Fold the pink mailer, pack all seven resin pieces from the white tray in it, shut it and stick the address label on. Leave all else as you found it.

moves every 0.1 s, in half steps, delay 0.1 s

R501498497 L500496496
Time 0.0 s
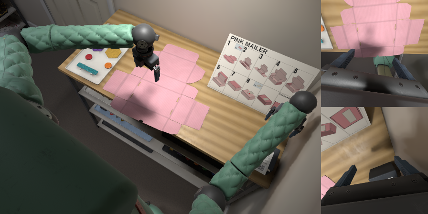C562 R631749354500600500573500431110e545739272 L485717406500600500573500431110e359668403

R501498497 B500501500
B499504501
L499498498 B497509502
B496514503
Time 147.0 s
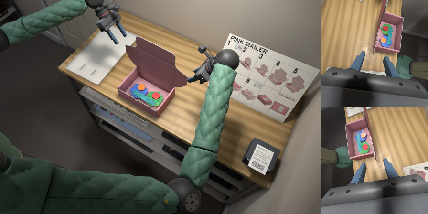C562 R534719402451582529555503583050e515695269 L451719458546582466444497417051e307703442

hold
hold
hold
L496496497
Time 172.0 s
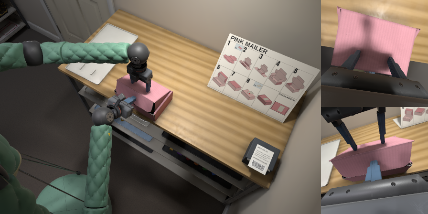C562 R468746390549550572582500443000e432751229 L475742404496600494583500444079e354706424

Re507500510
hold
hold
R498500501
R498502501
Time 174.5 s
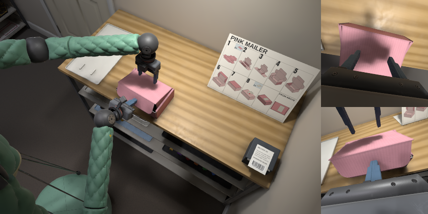C562 R469752391549550572582500443000e431751229 L485742418493599490583500444079e361700424

L539530566492498506500e565458482
L531544549493500504500
L519556533495500503500
L504558513
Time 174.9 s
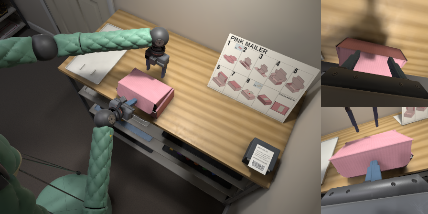C562 R469752391549550572583500443000e431751229 L493751430489598484583500444079e372693421

L494546496
R498494501 L488528490
R499490503500498500500 L490512489
R500482504 L494502492
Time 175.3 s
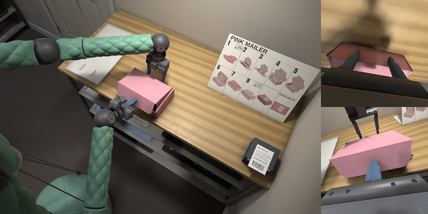C562 R469752391549550572583500444000e431751229 L493760430489598483583500444079e374695418

R502478504 L495500494
R503476505
R504474507
R504476509
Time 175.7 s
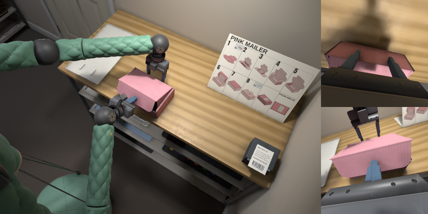C562 R470748392548550572583500444000e433751230 L492760430489598483583500444079e373696418

R504478509
R505486511e524498522
R506492513e524498522 L496496497498500501500
R505496511e517500521
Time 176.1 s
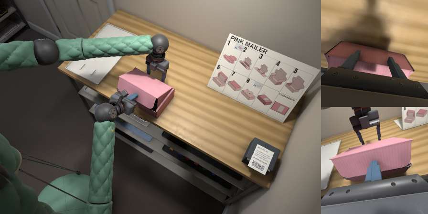C562 R471745394548550572583501444000e436751233 L492760430489598483583500445079e373696418

R504500509e511502517
Re507502514
hold
hold
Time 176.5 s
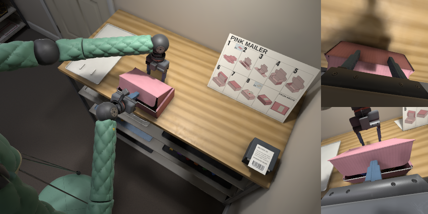C562 R472744396548550572583501444000e437751235 L492760430489598483583500445079e373696418

R498502501
R497504499
R496510500
R495514498
R495516498
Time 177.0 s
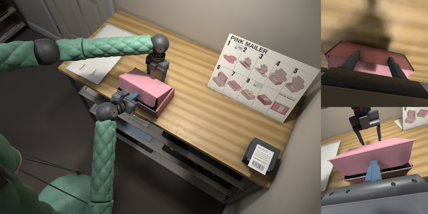C562 R472746395548550572583500444000e436751234 L492760430489598483583500445079e373696418

R494518496
R494518496
R494518496
R494518496
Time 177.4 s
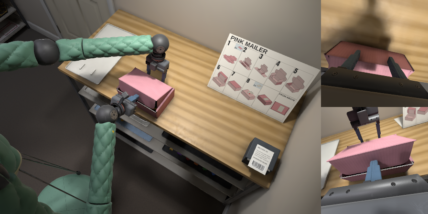C562 R471750394548550572583500444000e434751232 L492760430489598483583500445079e373696418

R494516496
R495512498
R496508500
hold
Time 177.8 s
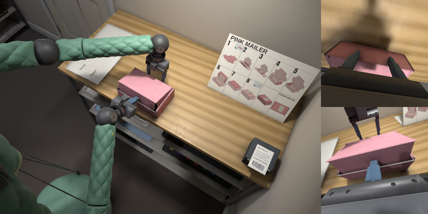C562 R471753394548550572583500444000e432751231 L492760430489598483583500445079e373696418

hold
hold
L499486503500500500500
L501472506
L499452503504500498500
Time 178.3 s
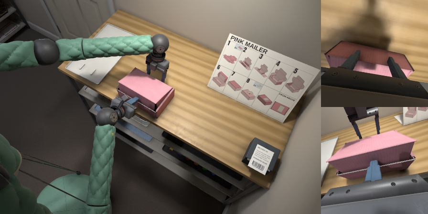C562 R470753394548550572583500444000e432751231 L493759430489598483583500445079e374696418

L491438491505500497500
L473432464508500494500e468502525
L455438435512502492500e449518527
L441454415513502491500e440532518
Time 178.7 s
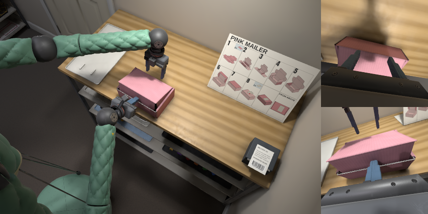C562 R470753394548550572583500444000e432751231 L491748427491599487583500445079e369695422

L436472406512500492500e444538508
L445496420508500494500
R496496497 L455512435505500496500
R493492490 L471520459502500499500
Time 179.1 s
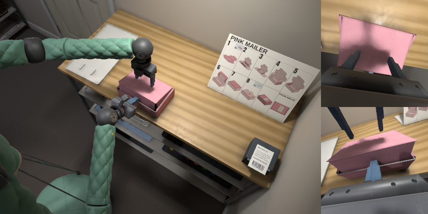C562 R470753394548550572583500444000e433751231 L479742410498600496583500444079e355703426

R488486479 L482522477502500499500
R485476465 L490520489
R487468451 L492516493502500499500
R510464435504502505500e519476444 L495516494502500499500
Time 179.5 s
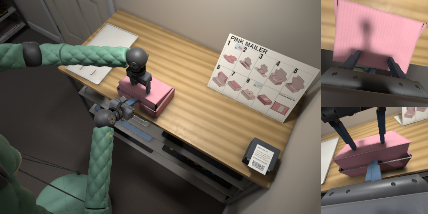C562 R469751390548550572583501444000e432750227 L475747404499600498583500444079e352707424

R539464425510504511514e532464429 L495514494502500499500
R564468417518506518507e536454415 L496516495504500498500
R578474417525508523508e530448412 L496516495
R587482419527508529500 L496516497502502499500
